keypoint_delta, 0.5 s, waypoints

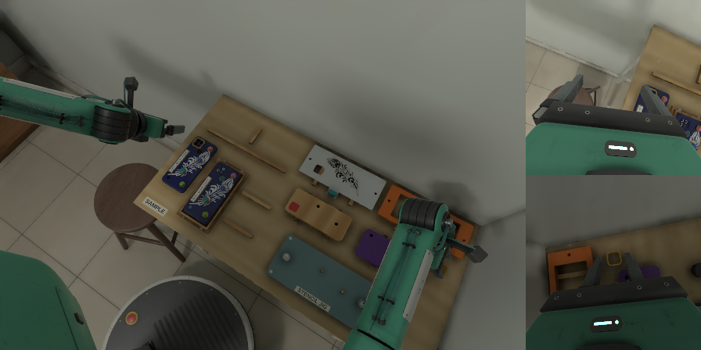R 418 769 105, 51 80 -32, -54 0 -84, 43. L -290 734 483, 19 82 54, 94 0 -33, 110. Base. Camera 804, -1 91 40, 100 1 0

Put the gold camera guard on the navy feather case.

R511522493 L500500500
